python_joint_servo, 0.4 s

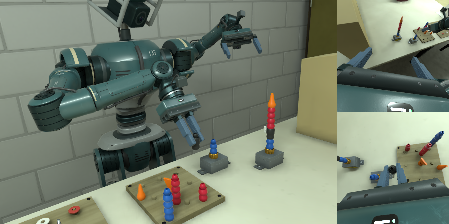R joints 80 23 -79 113 -134 92 75, 497 -21 1115, 63 9 -77, 15 -99 1, 20. L joints 91 136 -56 135 -45 62 -28, 264 383 1291, 75 -35 -56, -47 -88 -8, 110. Torso joints 494. Base. Camera 1020 -380 1388, -84 46 -29, 50 86 -7
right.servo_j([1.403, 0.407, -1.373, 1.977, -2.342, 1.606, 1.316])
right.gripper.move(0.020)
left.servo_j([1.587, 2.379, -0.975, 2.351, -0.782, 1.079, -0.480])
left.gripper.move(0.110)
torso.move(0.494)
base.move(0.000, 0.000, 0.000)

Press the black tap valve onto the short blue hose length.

right.servo_j([1.432, 0.213, -1.380, 1.966, -2.336, 1.725, 1.425])
right.gripper.move(0.000)
left.servo_j([1.587, 2.379, -0.976, 2.352, -0.782, 1.079, -0.480])
